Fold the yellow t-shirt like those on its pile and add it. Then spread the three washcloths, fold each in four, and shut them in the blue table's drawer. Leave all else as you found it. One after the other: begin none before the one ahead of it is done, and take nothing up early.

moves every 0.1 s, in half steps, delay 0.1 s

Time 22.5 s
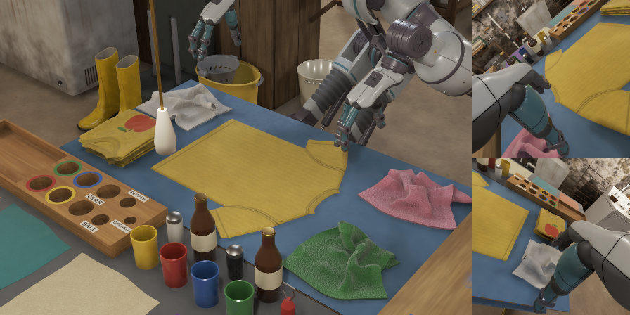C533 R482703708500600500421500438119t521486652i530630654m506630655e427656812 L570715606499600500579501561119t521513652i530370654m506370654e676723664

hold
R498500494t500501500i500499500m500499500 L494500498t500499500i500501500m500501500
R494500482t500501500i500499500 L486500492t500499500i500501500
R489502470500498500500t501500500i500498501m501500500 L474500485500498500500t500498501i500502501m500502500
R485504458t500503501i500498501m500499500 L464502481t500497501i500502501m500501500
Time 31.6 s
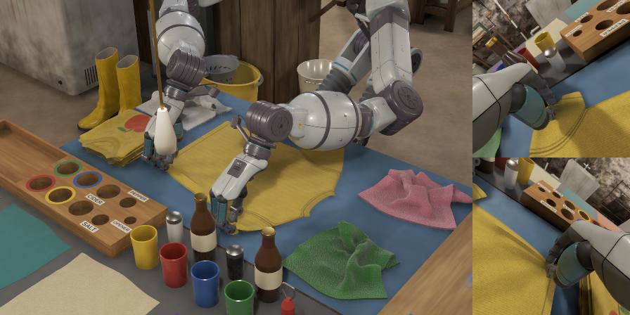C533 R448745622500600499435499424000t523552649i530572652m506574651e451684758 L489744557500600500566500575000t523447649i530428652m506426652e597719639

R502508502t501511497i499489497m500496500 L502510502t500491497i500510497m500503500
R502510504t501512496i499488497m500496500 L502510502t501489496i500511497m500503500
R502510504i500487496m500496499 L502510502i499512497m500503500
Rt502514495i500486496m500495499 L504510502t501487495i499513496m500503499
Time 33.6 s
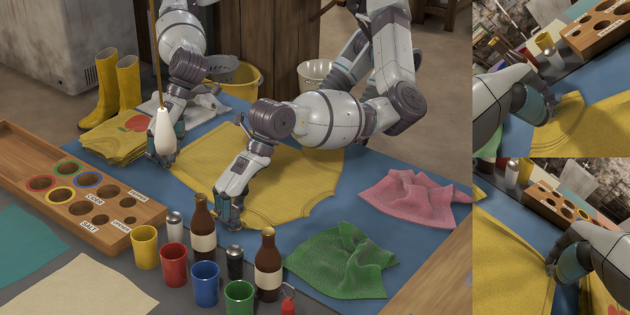C533 R449745624500600499434500425000t522552650i529571654m506570653e450684759 L491743559499600500566500576000t523446651i530429655m506434652e600720639

R500502502498498504500 L506484506496500502500
R500498502498500504500 L508472508496500504500t502481492
R500494502498500504500 L512468512496500504500
R502492502496500506500 L516468514496500504500
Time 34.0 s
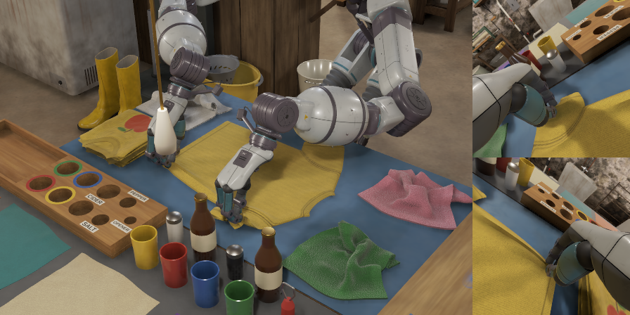C533 R449744624497600497435496424000t522552650i529571654m506570653e449683760 L493738560497600497565504576000t522446651i529429655m506434652e604720639

R502492502494500506500 L518468518494500504500
R502492502494500506500 L518468520494500504500
R502492504494500506500 L520470522496500506500
R502492504494500506500 L520472522496500506500
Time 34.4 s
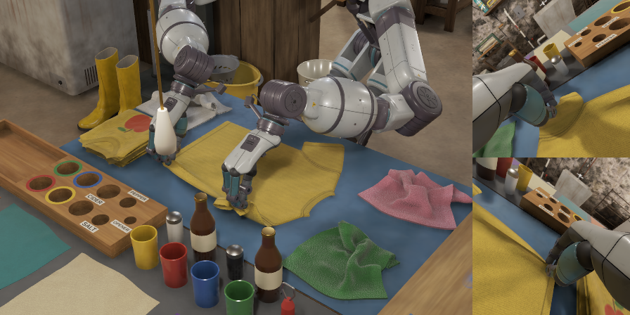C533 R449743624494600493435491425000t522552650i529571654m506570653e448683762 L496732564495600492565509575000t522446651i529429655m506434652e610720639

R504492504494500504500 L521478524494500506500
R504494502494500506500 L523480525494500506500
R504494504494500506500 L525484527494500506500
R504494506494500506500 L525484527494500506500
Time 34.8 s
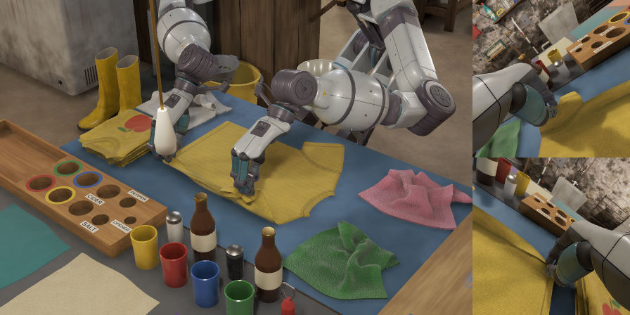C533 R450741625489599488435484425000t522552650i529571654m506570653e446683764 L501726570489599487564517575000t522446651i529429655m506434652e621720640

R504494506494500506500 L523488527494500506500
R506496506494500506500 L521490526496502506500
R506498504496500506500e494494508 L520494522496502504500e542492505
R504498504496500504500 L516496514498500502500
